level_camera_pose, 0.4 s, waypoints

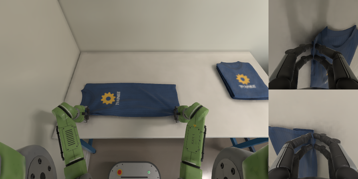R 275 761 330, -1 93 37, 0 37 -93, 0, tips 19 -9 145, 18 6 144, -18 8 144, -18 -8 145. L -308 761 331, 0 93 38, 0 -38 93, 2, tips 19 10 145, 18 -9 145, -18 -8 144, -18 9 145. Base. Head 0 56. Camera 786, 0 83 56, 100 0 0
R569690332499593537500537407000t500500500i500500500m500500500r500500500 L423690333500593538500462593002t500500500i500500500m500500500r500500500 B500500500 E500500

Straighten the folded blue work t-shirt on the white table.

R569690333499593537500537407000t500521488i500472481m500470481r500530481 L423690333500593538500462593000t500478488i500531481m500529482r500470482 E499500
